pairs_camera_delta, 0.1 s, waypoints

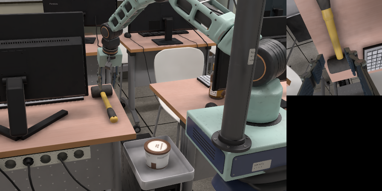R -160 -49 1398, -13 74 66, -95 9 -29, 52. Camera 1339, 1 -91 -40

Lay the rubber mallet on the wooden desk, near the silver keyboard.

position x=+22 y=-35 z=-25 rotation rx=-0.3 ry=+0.1 rz=+0.0
